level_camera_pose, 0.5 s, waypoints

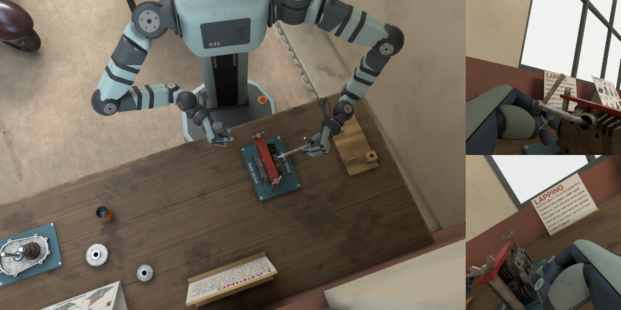R -25 1234 457, 97 17 -16, -16 1 -99, 0, tips 17 37 67, 15 40 104, 5 37 62, -8 34 55. L 196 1232 410, -90 30 -31, -18 41 90, 0, tips 12 -53 97, 18 -35 102, 4 -24 94, -9 -36 45. Base. Camera 1335, -2 95 31, 100 2 0
R494808364597517484484501401000t500500500i500500500m500500500r500500500 L549808352410530469482541590000t500500500i500500500m500500500r500500500 B500500500

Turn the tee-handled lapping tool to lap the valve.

R494809364597517484484501401000i500499500 L552807354409529469478531593000t506482485i496514492m500501499r500500501 B500500499
